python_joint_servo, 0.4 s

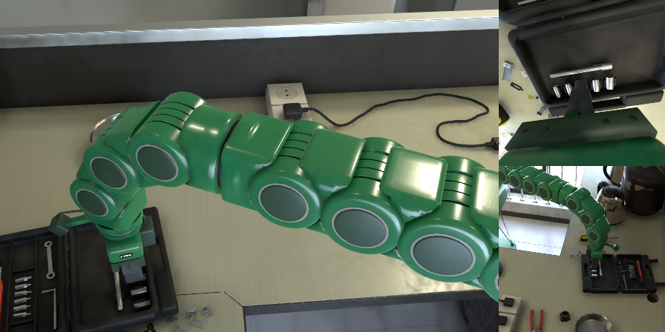R joints -69 29 3 1 -1 30 143, 414 780 31, 0 -1 -100, 98 19 0, 0. Camera -129 637 759, 73 -6 -68, -8 -100 0
arm.servo_j([-1.208, 0.503, 0.049, 0.010, -0.011, 0.531, 2.492])
arm.gripper.move(0.000)

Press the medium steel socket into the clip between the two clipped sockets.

arm.servo_j([-1.183, 0.514, 0.053, -0.015, -0.006, 0.535, 2.455])
